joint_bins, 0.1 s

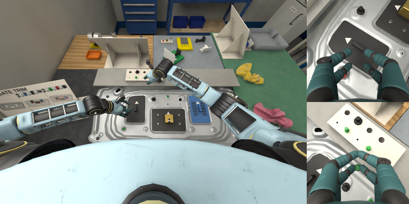R joints 45 16 -61 85 37 -64 105, 552 27 86, 41 35 -84, 66 -75 1, 0, tips 19 -5 130, 19 6 130, -19 10 131, -19 -12 131. L joints 26 72 -68 129 -134 40 -84, 355 159 49, 30 -44 -85, -83 -56 0, 25, tips 18 21 131, 19 -20 131, -19 -21 131, -19 21 131. Torso joints 915. Base. Head 0 64. Camera 115 1 634, 43 0 -90, 0 -100 0

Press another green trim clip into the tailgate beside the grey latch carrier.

121 144 129 145 135 131 119 0 128 128 128 128 128 128 128 128 128 128 128 128 136 120 127 121 127 134 137 56 128 128 128 128 128 128 128 128 128 128 128 128 128 128 128 128 128 128
